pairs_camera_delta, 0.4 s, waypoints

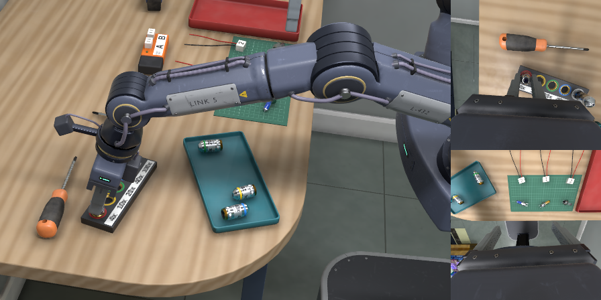R 124 -268 1401, -7 75 66, 6 -66 75, 110. L -213 86 1245, -32 71 62, 10 -63 77, 22. Camera 944, 7 -75 -66

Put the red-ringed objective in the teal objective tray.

R: position x=-1 y=+0 z=+1 | L: position x=+0 y=+1 z=+2 rotation rx=+7.5 ry=-18.2 rz=-15.6 grip=-6
